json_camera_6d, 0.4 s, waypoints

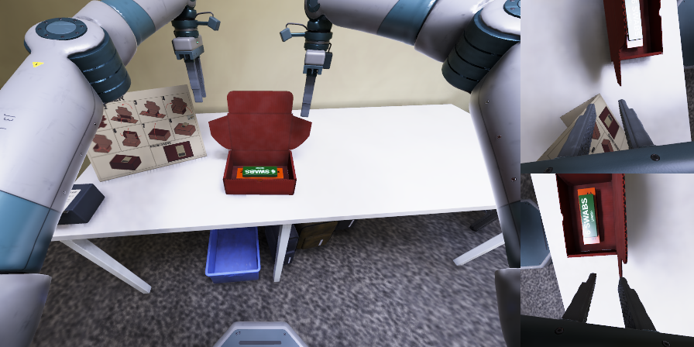R 145 -205 606, -1 76 65, 23 -63 74, 39. L -205 -265 644, 1 76 65, 0 65 -76, 40. Base. Head 0 44. Camera 540, 0 -72 -70
{"right": {"position": [0.145, -0.205, 0.606], "rotation": [-0.974, -0.157, 0.165, 0.228, -0.635, 0.739], "gripper": 0.039}, "left": {"position": [-0.205, -0.265, 0.644], "rotation": [1.000, -0.003, -0.007, -0.003, 0.654, -0.757], "gripper": 0.040}, "base": [0.000, 0.000, 0.000], "head": [-0.001, 0.766]}

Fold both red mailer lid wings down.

{"right": {"position": [0.151, -0.223, 0.635], "rotation": [-1.000, -0.008, 0.004, 0.008, -0.648, 0.762], "gripper": 0.039}, "left": {"position": [-0.155, -0.226, 0.638], "rotation": [1.000, 0.001, -0.005, -0.005, 0.651, -0.759], "gripper": 0.040}, "base": [0.000, 0.000, 0.000], "head": [-0.001, 0.766]}
